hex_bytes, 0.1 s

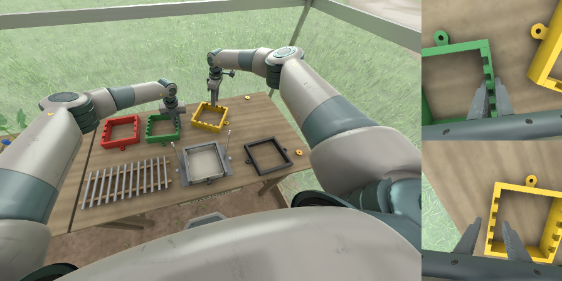R 25 585 691, 0 100 0, -33 0 -94, 46. L -193 641 543, 0 100 0, 99 0 14, 14. Base. Camera 658, 0 82 57, 100 0 0

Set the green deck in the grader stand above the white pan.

800800800800800800A3D7EA8157677FA7FE79DFFD800800800
